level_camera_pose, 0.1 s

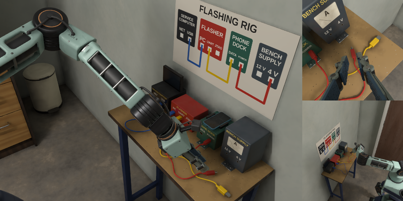R 154 685 589, 59 80 7, 11 0 -99, 23. Camera 745, 0 60 80, 100 0 0
R538671397559580507511500401023

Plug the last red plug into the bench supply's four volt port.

R543678397560580507512500401023
